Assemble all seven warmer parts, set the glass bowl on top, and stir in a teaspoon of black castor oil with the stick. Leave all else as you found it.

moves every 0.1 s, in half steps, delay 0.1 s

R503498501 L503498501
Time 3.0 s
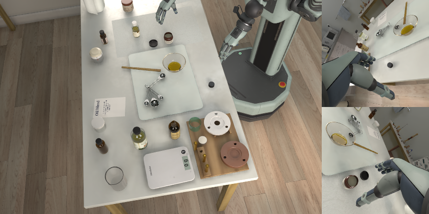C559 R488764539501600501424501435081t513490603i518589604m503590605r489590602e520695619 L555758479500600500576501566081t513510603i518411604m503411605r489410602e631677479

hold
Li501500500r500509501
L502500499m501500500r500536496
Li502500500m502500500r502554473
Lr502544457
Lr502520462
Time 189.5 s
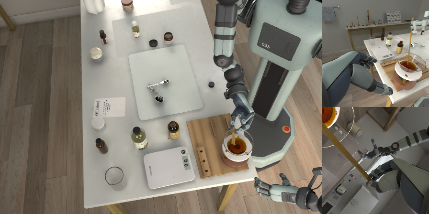C559 R544732367446519418584500445005t513529605i520546606m506546606r492536547e539657451 L572750332485568572598500521073t513503605i518418605m503418606r490418602e647699359

R526498479
R535498495
R533498513
R526498528
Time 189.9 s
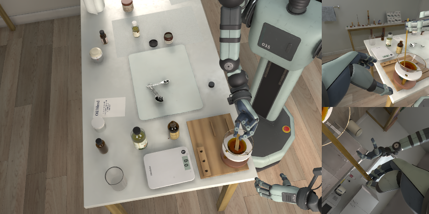C559 R550732363446519418584500445005t513529605i520546606m506546606r492536547e543657450 L572750332485568572598500521073t513503605i518418605m503418606r490418602e647699359

R508500538
R491500538
R474498527
R465498514
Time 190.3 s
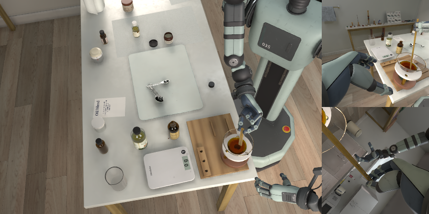C559 R551732369446519418584500445005t513529605i520546606m506546606r492536547e543656451 L572750332485568572598500521073t513503605i518418605m503418606r490418602e647699359

R466500494
R472498477
R492498469
R509498468e502508489
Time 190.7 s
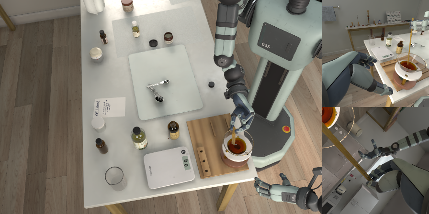C559 R544732367446519418584500445005t513529605i520546606m506546606r492536547e541657450 L572750332485568572598500521073t513503605i518418605m503418606r490418602e647699359

R526498479e509506490
R534498493e513502495
R533498513e515496500
R526498528e510492505
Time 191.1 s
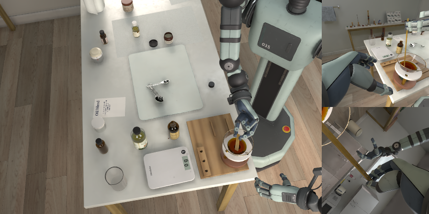C559 R550732363446519418584500445005t513529605i520546606m506546606r492536547e543657450 L572751332485568572598500521073t513503605i518418605m503418606r490418602e647699359

R509500539e503492507
R492500540e495494509
R474498527
R464498512
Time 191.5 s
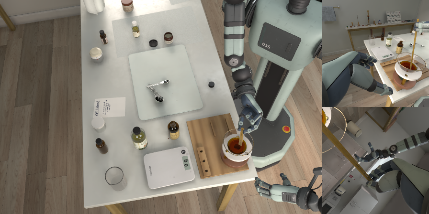C559 R551732370446519418584500445005t513529605i520546606m506546606r492536547e543656452 L572750332485568572598500521073t513503605i518418605m503418606r490418602e647699359

R465500492
R472498477
R492498469
R509498468
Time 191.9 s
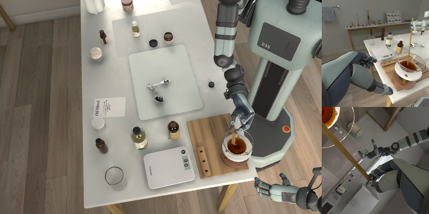C559 R544732367446519418584500445005t513529605i520546606m506546606r492536547e541657450 L572750332485568572598500521073t513503605i518418605m503418606r490418602e647699359

R526498479
R535498495e498504494
R534498515e480502504
R524500529e481500507
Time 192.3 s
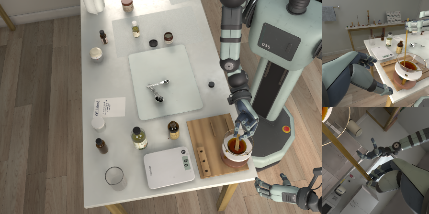C559 R550732363446519418584500445005t513529605i520546606m506546606r492536547e541658450 L572750332485568572598500521073t513503605i518418605m503418606r490418602e647699359

R508500538
R495498536
R492496524
hold
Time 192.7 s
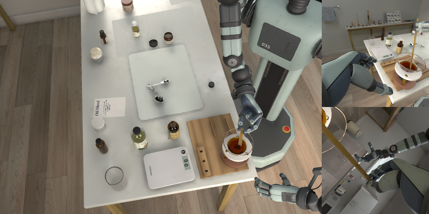C559 R551732369446519418584500445005t513529605i520546606m506546606r492536547e539656452 L572750332485568572598500521073t513503605i518418605m503418606r490418602e647699359

hold
R499500503
hold
hold
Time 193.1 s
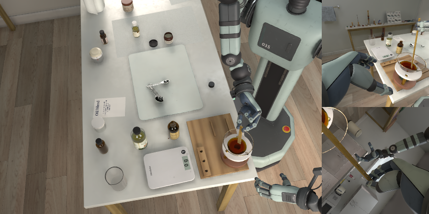C559 R551732370446519418584500445005t513529605i520546606m506546606r492536547e539656452 L572750332485568572598500521073t513503605i518418605m503418606r490418602e647699359

hold
hold
hold
R483498505
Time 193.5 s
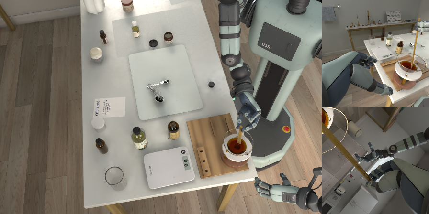C559 R551732370446519418584500445005t513529605i520546606m506546606r492536547e539656452 L572750332485568572598500521073t513503605i518418605m503418606r490418602e647699359

R467498504
R463498493
R472498479
R492498469
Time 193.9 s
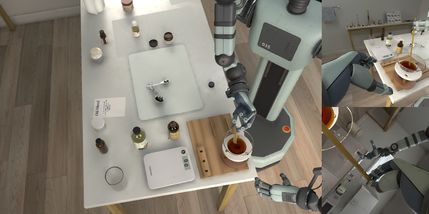C559 R545732369446519418584500445005t513529605i520546606m506546606r492536547e536658452 L572750332485568572598500521073t513503605i518418605m503418606r490418602e647699359

R511500468
R529500480
R535498495
R533496513
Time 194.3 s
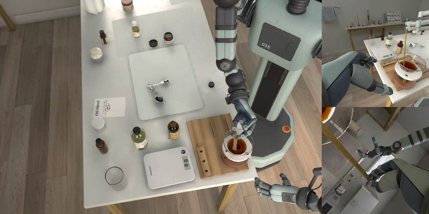C559 R548732363446519418584500445005t513529605i520546606m506546606r492536547e540658450 L572751332485568572598500521073t513503605i518418605m503418606r490418602e647699359

R524498529
R508500538
R491498538
R474498527e481500507
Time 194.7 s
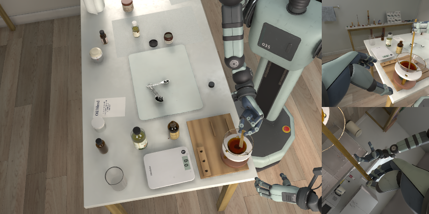C559 R552732368446519418584500445005t513529605i520546606m506546606r492536547e541656452 L572750332485568572598500521073t513503605i518418605m503418606r490418602e647699359

R465498514
R464500495
R473498476
R492498469
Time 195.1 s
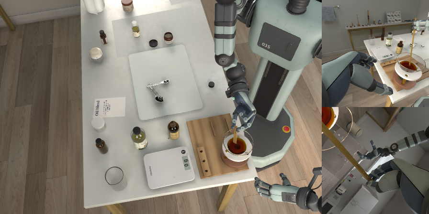C559 R545732369446519418584500445005t513529605i520546606m506546606r492536547e537657452 L572750332485568572598500521073t513503605i518418605m503418606r490418602e647699359

R509498468
R526498479
R536498492
R536498514
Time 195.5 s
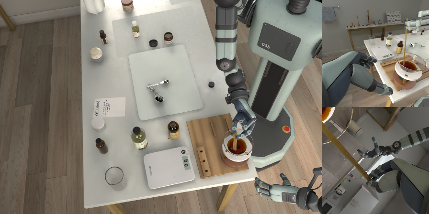C559 R548732363446519418584500445005t513529605i520546606m506546606r492536547e540658450 L572750332485568572598500521073t513503605i518418605m503418606r490418602e647699359

R526500528
R508500538
R489498539
R472498528
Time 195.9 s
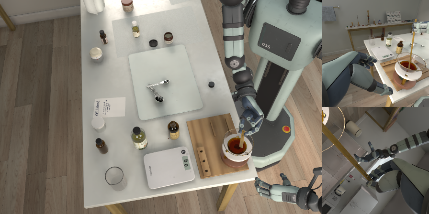C559 R552732368446519418584500445005t513529605i520546606m506546606r492536547e541656451 L572750332485568572598500521073t513503605i518418605m503418606r490418602e647699359

R464498512
R465498492e475510497
R474498478e483512494
R492500469e496512489
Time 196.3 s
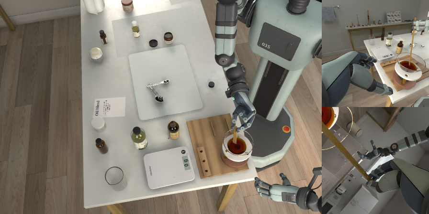C559 R545732369446519418584500445005t513529605i520546606m506546606r492536547e537657452 L572750332485568572598500521073t513503605i518418605m503418606r490418602e647699359

R509500468
R526498479
R536498494
R534498515
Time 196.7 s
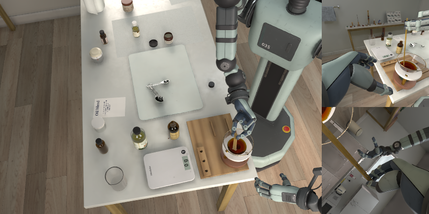C559 R548732363446519418584500445005t513529605i520546606m506546606r492536547e540658450 L572751332485568572598500521073t513503605i518418605m503418606r490418602e647699359

R524498529
R508498538
R491498538
R474500527
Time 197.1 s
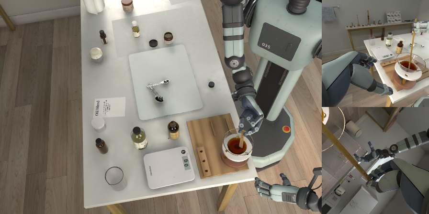C559 R552732368446519418584500445005t513529605i520546606m506546606r492536547e541656452 L572750332485568572598500521073t513503605i518418605m503418606r490418602e647699359

R464498512
R465498492
R474498478
R492500469
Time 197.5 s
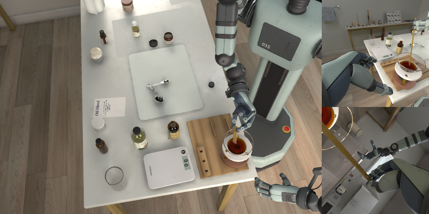C559 R545732369446519418584500445005t513529605i520546606m506546606r492536547e538657451 L572750332485568572598500521073t513503605i518418605m503418606r490418602e647699359

R509500468
R526498479
R535498495
R533498513e508496499
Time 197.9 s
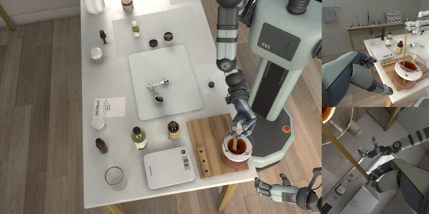C559 R548732363446519418584500445005t513529605i520546606m506546606r492536547e541658449 L572751332485568572598500521073t513503605i518418605m503418606r490418602e647699359

R527498526e504494505
R513498523
hold
hold
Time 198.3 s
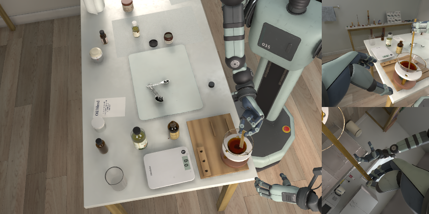C559 R552732366446519418584500445005t513529605i520546606m506546606r492536547e542657450 L572750332485568572598500521073t513503605i518418605m503418606r490418602e647699359

hold
hold
R501498504
hold
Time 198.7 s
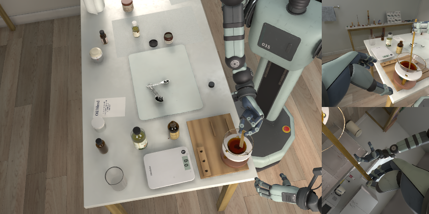C559 R552732366446519418584500445005t513529605i520546606m506546606r492536547e542657450 L572750332485568572598500521073t513503605i518418605m503418606r490418602e647699359

hold
R495492504
R489484504
R483476505
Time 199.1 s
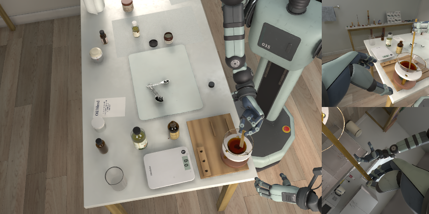C559 R552731366446519418584500445005t513529605i520546606m506546606r492536547e542656452 L572750332485568572598500521073t513503605i518418605m503418606r490418602e647699359

R481470505
R485466506
R491460506
R495448504
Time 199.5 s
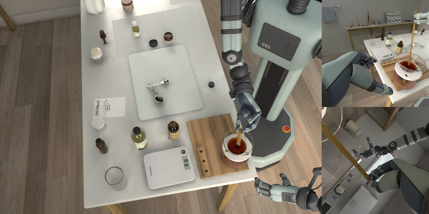C559 R549725366446519418584500445005t513529605i520546606m506546606r492536547e541652457 L572750332485568572598500521073t513503605i518418605m503418606r490418602e647699359

R494438507500502500500
R478444520502506495500
R457456534506508489500e476478559
R431480549508512482500
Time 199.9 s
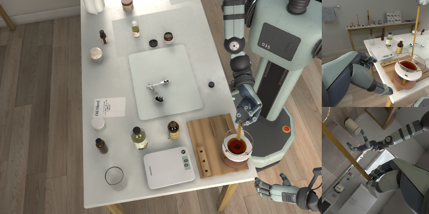C559 R546714369445521419582499443005t513529605i520546606m506546606r492536547e541646469 L572750332485568572598500521073t513503605i518418605m503418606r490418602e647699359

R414500560509514479500
R408514566510516477500
R409516570510516477500
R412518571510518477500
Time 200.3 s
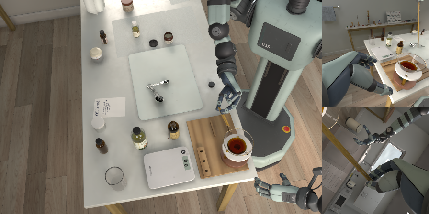C559 R528715381441536427575491435005t513529605i520546606m506546606r492536547e529646482 L572750332485568572598500521073t513503605i518418605m503418606r490418602e647699359

R412520571510518477500
R412522571510516477500
R413524573510516477500
R414524572511516479500
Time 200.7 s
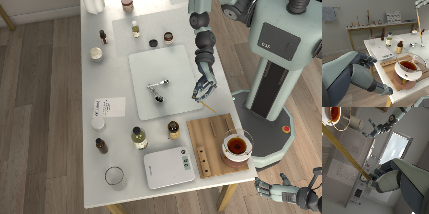C559 R510720396441551438565484425005t513529605i520546606m506546606r492536547e519649498 L572750332485568572598500521073t513503605i518418605m503418606r490418602e647699359

R415526574513516478500
R417528573511516479500
R420530574510516477500e496506529
R422534576510516477500e508494503
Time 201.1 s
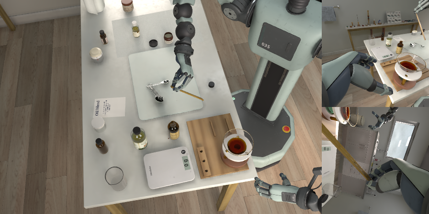C559 R492726411444565449553481417005t513529605i520546606m506546606r492536547e515653509 L572750332485568572598500521073t513503605i518418605m503418606r490418602e647699359

R422536576511516479500e503496497
R426542574511516479500e495502487
R427546576511516479500e488504470
R429550575511516479500e481508456
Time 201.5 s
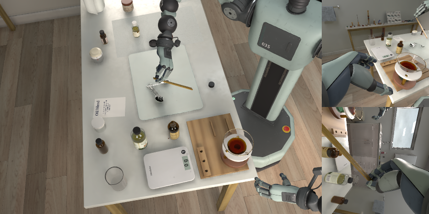C559 R476735427450577460540480410005t513529605i520546606m506546606r492536547e515653507 L572750332485568572598500521073t513503605i518418605m503418606r490418602e647699359

R430552575511516479500e472518455
R435558575511516479500e461530477
R437560574511516479500
R439562575511516479500
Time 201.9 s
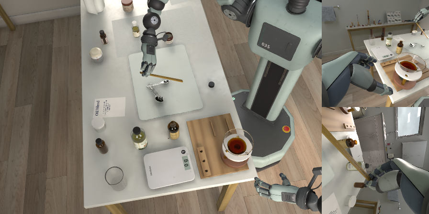C559 R462747443459587472526482405005t513529605i520546606m506546606r492536547e508658503 L572750332485568572598500521073t513503605i518418605m503418606r490418602e647699359

R442564576511516479500
R446566575509516479500
R447568572509516479500
R449570574511516479500
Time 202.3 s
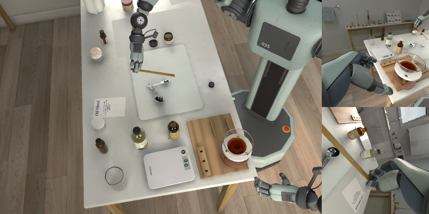C559 R450761459471594482512486402005t513529605i520546606m506546606r492536547e499670508 L572750332485568571598500521073t513503605i518418605m503418606r490418602e647699359

R450570575511516479500
R453570578511516479500
R455568578511516479500
R457570577511516479500
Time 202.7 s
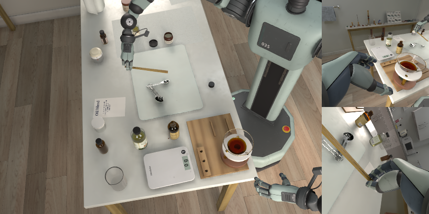C559 R440776475486599493499493400005t513529605i520546606m506546606r492536547e492685514 L572750332485568571598500521073t513503605i518418605m503418606r490418602e647699359

R460570574509514479500
R470568561507512484500
R480560542505508491500
R491544521503504497500
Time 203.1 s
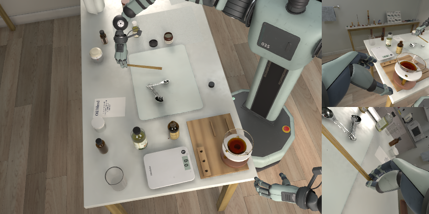C559 R433791489499600499489499401005t513529605i520546606m506546606r492536547e489703519 L572750332485568571598500521073t513503605i518418605m503418606r490418602e647699359

R498528507
R502512499
hold
hold
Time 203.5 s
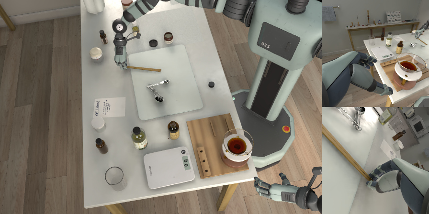C559 R432797491500600500488500401005t513529605i520546606m506546606r492536547e489708519 L572750332485568571598500521073t513503605i518418605m503418606r490418602e647699359

hold
hold
hold
R506498498
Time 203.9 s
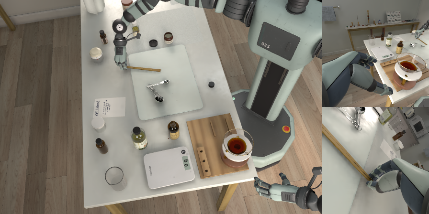C559 R432797491500600500488500401005t513529605i520546606m506546606r492536547e489708519 L572750332485568571598500521073t513503605i518418605m503418606r490418602e647699359

hold
R506496498
hold
hold
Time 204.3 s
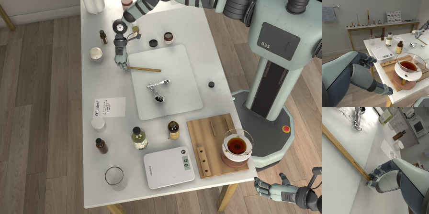C559 R433797491500600500488500401005t513529605i520546606m506546606r492536547e489707519 L572750332485568571598500521073t513503605i518418605m503418606r490418602e647699359

hold
R503500501
R503504501
R503506501t500514495i499493497
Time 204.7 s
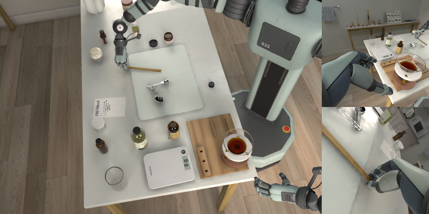C559 R433797491500600500488500401005t513529605i520546606m506546606r492536547e488708519 L572750332485568571598500521073t513503605i518418605m503418606r490418602e647699359

R503506501
R504506500
R504506500
R503498501
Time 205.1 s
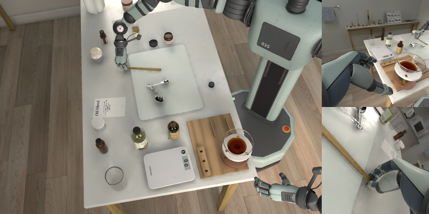C559 R433798491500600500488500401005t512528605i520546605m506546606r492536547e488709519 L572750332485568571598500521073t513503605i518418605m503418606r490418602e647699358

hold
R502498499
hold
hold
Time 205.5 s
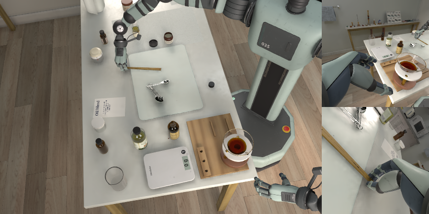C559 R432798491500600500488500401005t512528605i520546605m506546606r492536547e488709519 L572750332485568572598500521073t513503605i518418605m503418606r490418602e647699359

hold
Rt501509498i499497499m499496498
Rt500502500i500499500m500499500
Rt500499500i500501500m500501500
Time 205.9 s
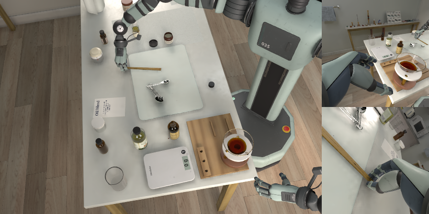C559 R433798491500600500488500401005t512528605i520546606m506546606r492536547e488709519 L572750332485568571598500521073t513503605i518418605m503418606r490418602e647699359

hold
Rt500499500i500501500m500501500
Ri500501500m500501500
Rt500496500i500504500m500504500
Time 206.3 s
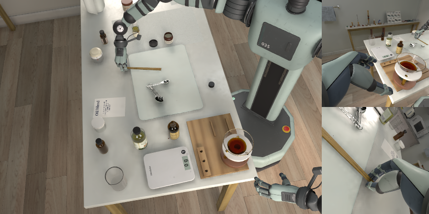C559 R433798491500600500488500401008t512527605i520547606m506547606r492536547e488709519 L572750332485568571598500521073t513503605i518418605m503418606r490418602e647699359

Rt500492499i500508500m500511499r500499503
Rt500489499i500509500m500511499r500498505
Rm499507500r500498506
Rt500497500i500504500m499502500r500499505
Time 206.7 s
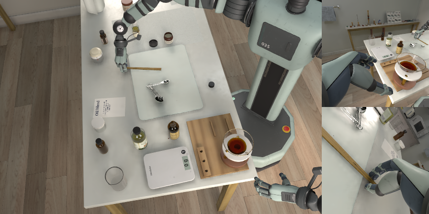C559 R433798491500600500488500401025t512519604i520555606m506557605r492534551e488709519 L572750332485568571598500521073t513503605i518418605m503418606r490418602e647699359

Rt500502500i499503500r500500504
R504494500t500504501
R504486500t500504500i500501500
R504474499i500499500
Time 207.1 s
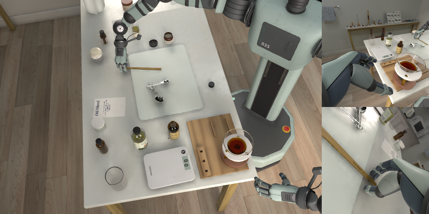C559 R433798491500600500488500401027t512519605i519559606m505558605r492534555e488708519 L572750332485568571598500521073t513503605i518418605m503418606r490418602e647699359

R504458500
R511446500
R523438504
R539436506
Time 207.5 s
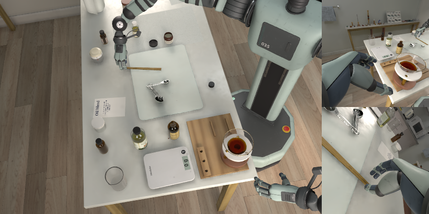C559 R434789491500600500488500401024t512521604i520557606m505558605r492534555e490698519 L572750332485568571598500521073t513503605i518418605m503418606r490418602e647699359

R557432510
R563434512
R556442512
R545456510
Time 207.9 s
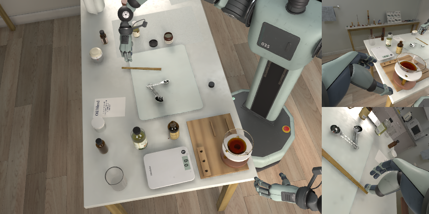C559 R445776492499600500488500401024t512521604i520557606m505558605r492534555e495680517 L572750332485568572598500521073t513503605i518418605m503418606r490418602e647699359

R531472507
R519484503
R509492501
hold
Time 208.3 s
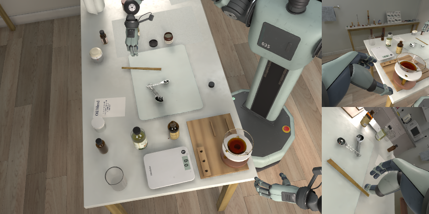C559 R450771493500600500488500401024t512521604i520557606m505558605r492534555e498675516 L572750332485568572598500521073t513503605i518418605m503418606r490418602e647699359

hold
hold
hold
R501500502
